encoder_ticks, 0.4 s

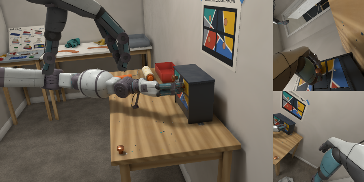R joints 148 57 -72 111 84 -97 52, 687 -249 414, 0 0 -100, 100 0 0, 119, tips 21 -14 152, 30 130 154, 6 130 155. L joints 94 49 -63 89 66 11 -72, 998 215 151, 100 1 1, 0 95 -32, 18, tips 21 -38 153, 33 -75 154, 9 -78 154. Torso joints 276. Base. Camera 749 -717 536, 7 92 -38, 99 -10 -7
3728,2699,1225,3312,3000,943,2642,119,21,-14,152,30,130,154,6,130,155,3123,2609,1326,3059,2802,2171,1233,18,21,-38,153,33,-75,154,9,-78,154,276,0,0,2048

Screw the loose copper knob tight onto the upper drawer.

3727,2700,1226,3311,3000,944,2641,119,21,-14,152,30,130,154,6,130,155,3266,2638,1189,3087,2725,1985,1143,0,24,-69,142,31,-63,149,8,-64,148,275,0,0,2048
